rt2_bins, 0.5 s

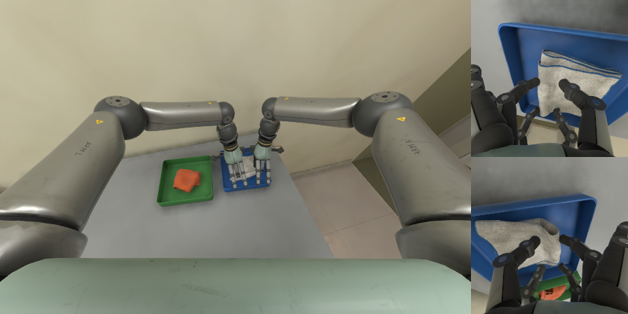R 538 -102 54, -23 13 -96, -97 -15 21, 30, tips 0 -25 145, 23 102 129, 0 23 146, -23 101 130. L 524 -9 53, -18 -18 -97, 97 14 -21, 31, tips 0 25 145, 23 -102 130, 0 -23 147, -23 -100 132. Base. Head 0 53. Camera 131 -1 691, 60 0 -80, 0 -100 0

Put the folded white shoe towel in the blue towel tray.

0 124 127 148 128 125 128 193 128 128 128 128 128 128 128 128 128 128 129 127 125 127 148 128 125 128 194 128 128 128 128 128 128 128 128 128 128 129 129 128 128 128 128 128
